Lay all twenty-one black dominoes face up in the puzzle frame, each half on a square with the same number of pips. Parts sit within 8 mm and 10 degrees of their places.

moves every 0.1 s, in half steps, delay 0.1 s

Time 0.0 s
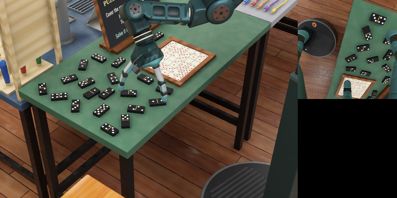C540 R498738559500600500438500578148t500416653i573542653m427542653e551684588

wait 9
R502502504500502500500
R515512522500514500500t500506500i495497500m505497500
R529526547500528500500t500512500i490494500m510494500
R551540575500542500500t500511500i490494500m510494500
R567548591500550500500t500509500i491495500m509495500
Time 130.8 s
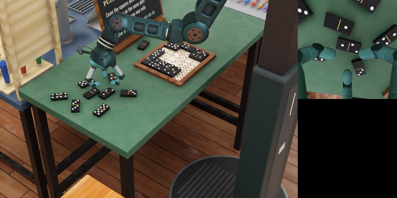C540 R457774607501600500579499561046t500469636i527516637m473516636e537717612

hold
hold
hold
hold
R500500502
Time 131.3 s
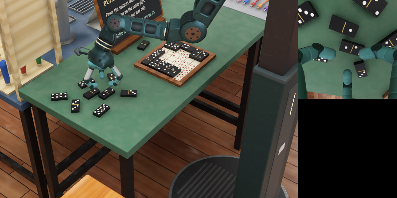C540 R457774606500600500578500562046t500469636i527516637m473516636e537717612

R500500502
hold
hold
R500524500
R500548498
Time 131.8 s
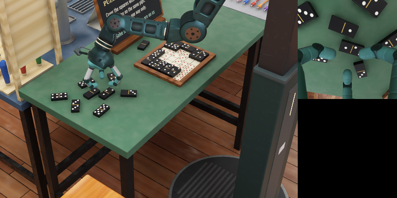C540 R457776607500600500578500562046t500469636i527516637m473516636e536717612

R500556498
R498548498
R500532500
R502516500
hold
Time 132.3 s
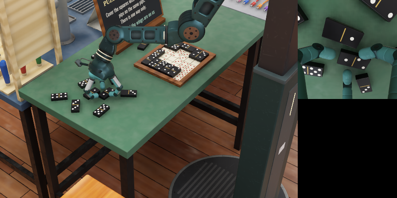C540 R457786606501600500579500562046t500469636i527516637m473516636e535717612

R500502500
hold
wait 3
R502498500
hold
hold
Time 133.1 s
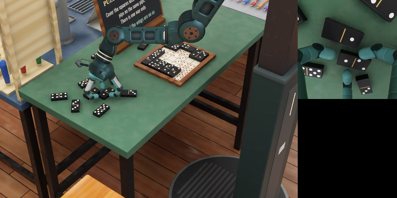C540 R457786606500600500579500562046t500469636i527516637m473516636e536717612

hold
Rt500504500i495497500m505497500
Rt500510500i490494500m510494500
Rt500512500i489494500m510494500
Rt500511500i490494500m510494500
Rt500497499i497498497m503498497
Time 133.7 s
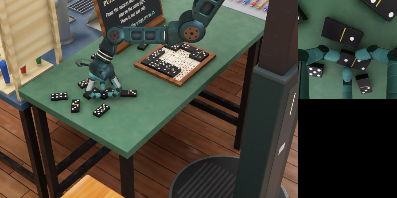C540 R457786606500600500579500562031t500479638i521512639m478513639e535717612

R500502500t500496498i496498496m504498496
R500496500i497498495
R502484502t500499499
R507474505
R511464509
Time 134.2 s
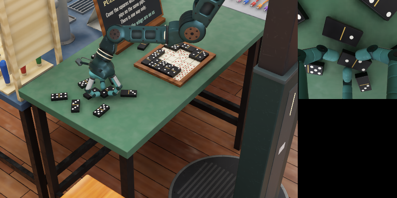C540 R458783607500600500578500562034t500475635i522513637m478513637e537717612

R518456520503482506500
R528452537506452513500
R538456550512426521500
R543462558519410524500
R547474559525404523500
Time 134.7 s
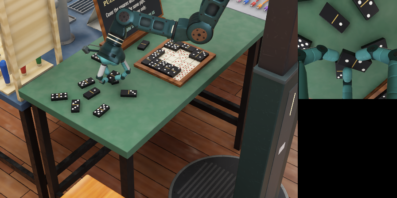C540 R465772617484599505540502592034t500475635i522513637m478513637e545720615

R549486561533406522500
R551496563541408522500
R553502562549410521500
R555506560554412516500
R557508560557414510500
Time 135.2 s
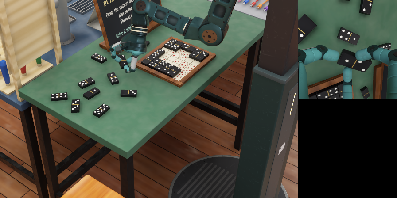C540 R478770634455588516462465586034t500475635i522513637m478513637e557723614

R559506562559416501500
R562504563560416493500
R564500563557416484500
R568496565553416472500
R574496564544416459500
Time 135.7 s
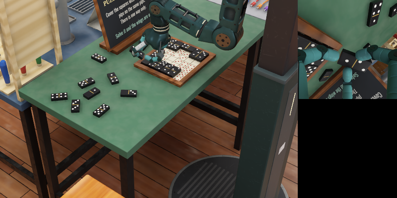C540 R494770651447583518417445509034t500475635i522513637m478513637e567724611

R578500564534416448500
R578510564524418443500
R580526563515418438500
R566536551508430443500
R544540529501450458500
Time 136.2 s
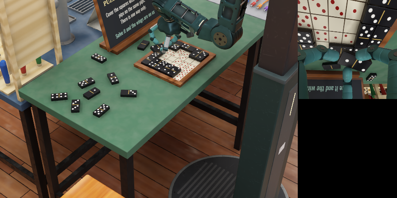C540 R515775666482598506422490438034t500475635i522512637m478513637e565724613

R522532514499472476500
R507516505501488490500
hold
R500500500
hold
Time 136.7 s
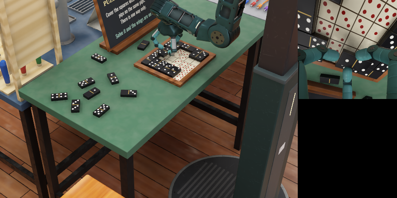C540 R518779668493600505430498428034t500475635i522512637m478513637e564724614

hold
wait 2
R500504500504500500500
R500508500506498499500
R500512500
R500514500
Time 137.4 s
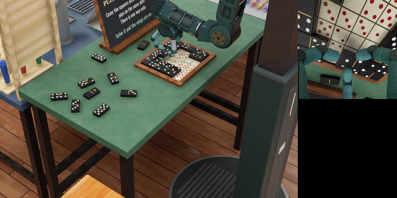C540 R519781668493599507431500428034t500475635i522512637m478513637e564724613

R498516500
R496514498
R494510499500498500500
R494506501
R496502500500498500500
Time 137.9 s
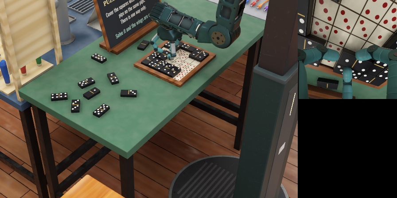C540 R518784668493599507431500427034t500475635i522513637m478513637e564724614

hold
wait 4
Rt500498500i498499498m502499498
Rt500496501i502501499m498501499
Rt500494501i505503500m495503499
Ri506503500
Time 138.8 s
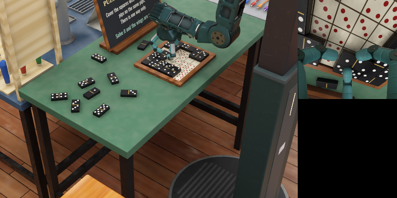C540 R517784668493599507432500427039t500471636i523514636m476514636e564724614

Ri504502500
R500498500
R500492500
R500480500500498500500
R498464502498488496500
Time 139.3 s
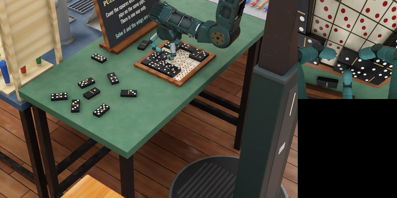C540 R517782668493599507432500427046t500469636i527516636m473516636e564724613

R493446509495478493500
R476430535490462487500
R459426561486450483500
R439450587482444484500
R431482598482444484500
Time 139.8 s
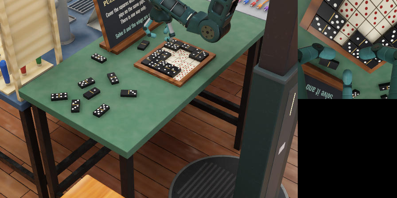C540 R509766679504600496463498407046t500469636i527516636m473516636e551720625

R441496585485454488500
R460498559489470493500
R481500528496484498500
R495500507
hold
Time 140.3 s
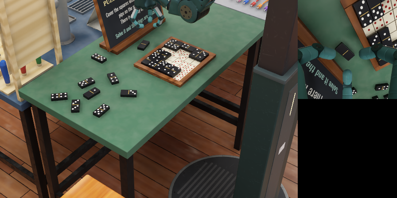C540 R500766693512599489487491401046t500469636i527516636m473516636e539713637

hold
hold
hold
hold
R500502500
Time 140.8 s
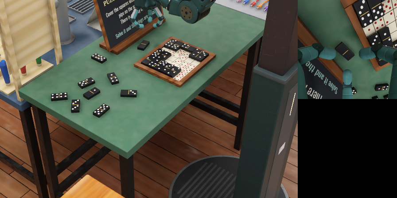C540 R500766693512599490487492401046t500469636i527516636m473516636e539713637

hold
hold
hold
R500504500
R500518500e500518500
R500534500e500536500
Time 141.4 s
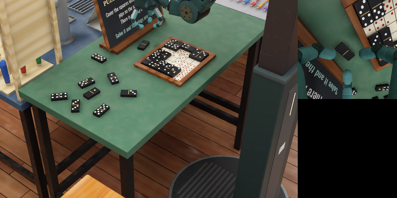C540 R500768693512599490487492401046t500469636i527516636m473516636e539714637

R500542500e500544500
R498538500e500542500
R500528500e500532500
hold
hold
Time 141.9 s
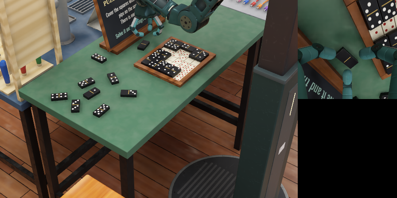C540 R500776693512599490487492401046t500469636i527516636m473516636e539724637

hold
hold
R502522498
R504540496
R505544493
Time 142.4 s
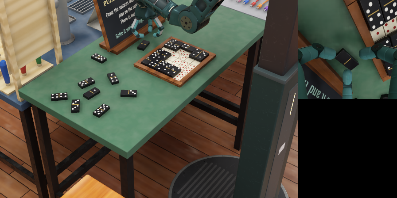C540 R500780692512599490487491401046t500469636i527516636m473516636e540724636

R504536496
R504524498
R502514498
R501506492
R500504484
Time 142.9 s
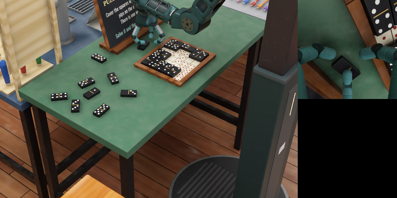C540 R501786691512599490487492401045t500469636i527516636m474515635e541724635

R499504474m499501502
R500502468m498501502
R501502470m497502503
R500502478
R499494488
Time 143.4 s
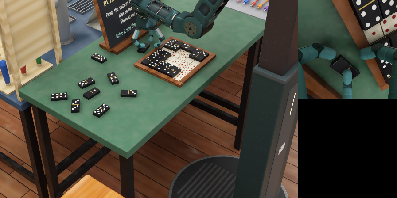C540 R501786685511599490487492401045t500469636i527516636m474515635e543726631

R498486496m497502503
R498480500500502500500m498501501
R498474502500506502500m500500499
R494460501505524507500m501499499
R486446502510542515500
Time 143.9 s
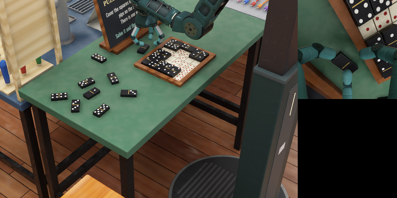C540 R500779684508599491479493402047t500469636i527516636m472516637e542726631

R478460502510542515500
R474484503505532511500
R482498502503516506500
R492502501
hold
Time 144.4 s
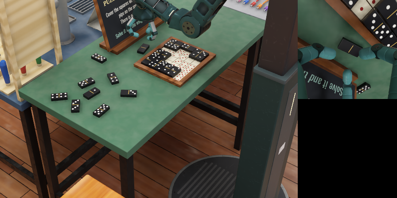C540 R495774685498600495457495410046t500469636i527516636m473516637e540725632

hold
hold
hold
R500524502
R500548502500502500500
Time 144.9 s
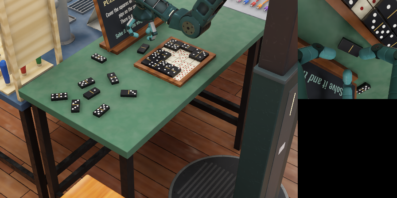C540 R495776685498600495458495410046t500469636i527516636m473516637e540725632

R502554500
R500548500
R500532500
R500516500500500500500
hold
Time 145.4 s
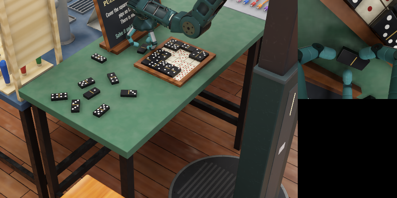C540 R495786685498600495457495410046t500469636i527516636m473516637e541726632

hold
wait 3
R502498500
hold
hold
hold
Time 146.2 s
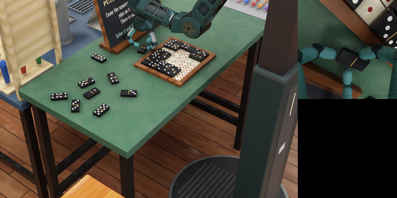C540 R495786685498600495457495410046t500469636i527516636m473516637e541726632

Rt500504500i495497500m505497499
Rt500510500i491495500m510494499
Rt500511500i490494500m511494499
Rt500511500i490494500m510494500
Rt500497499i498499498m502499498
Rt500497498i497498496m503498496
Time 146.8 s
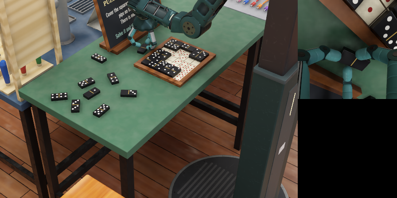C540 R495786685498600495457495410031t500479637i522513639m479512639e541726632

R500498498
R502484498
R506472497
R509464495
R498460500505522506500
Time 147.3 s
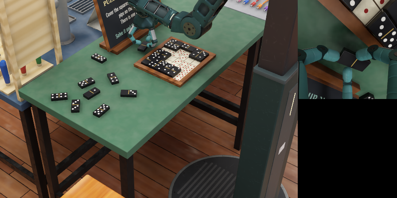C540 R496781685498600495457495410033t500476635i522513637m478512637e542726631

R475460509516560516500
R462464516521586526500
R466474518520592534500
R476480519515592543500
R486486518510590549500
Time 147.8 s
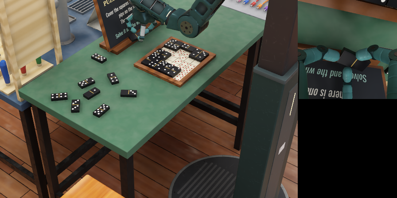C540 R488773689476595520410486459033t500476635i522513637m479512637e539725632

R496490515504586554500
R503494510496584557500
R511496505488582558500
R516498500478582557500
R523498493470582554500
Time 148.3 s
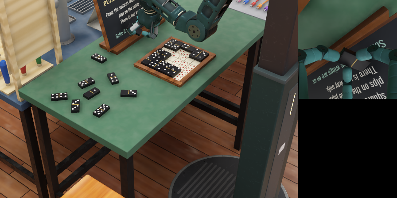C540 R489771691456579542426441533033t500476635i522513637m479512637e548729629

R531496486463580550500
R538498480457580545500
R541498473452580540500
R545500469450582534500
R549500466447582528500
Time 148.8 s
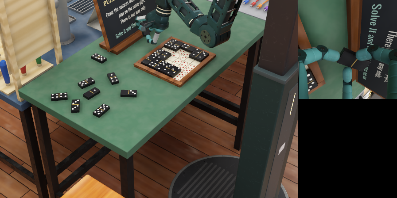C540 R499770686459580544499452587033t500476635i522513637m479512637e559732624

R552502464446584522500
R556504461448586518500
R558506461451588514500
R560506461453590509500
R560508461457592507500
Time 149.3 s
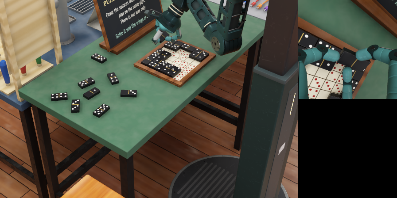C540 R515771675476593529572497569033t500476635i522513637m479512637e568734613

R562510461462594504500
R562512461466596500500
R560514463469598495500
R556518463475598491500
R554522464479598488500
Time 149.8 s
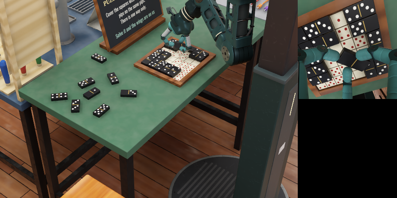C540 R532775665496599511599505485033t500476635i522513637m478512637e575733596

R545522469484586486500
R530518479490566487500
R515512488497540490500
R506506495500518496500
hold
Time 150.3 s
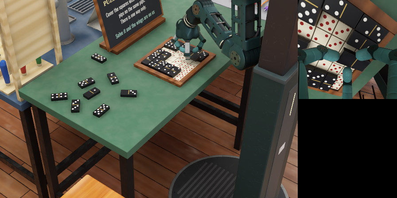C540 R539779660508600501578495438033t500476635i522513637m478512637e580732591

hold
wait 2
R500504500498498496500
R500508500495498493500
R498512500
R500516500
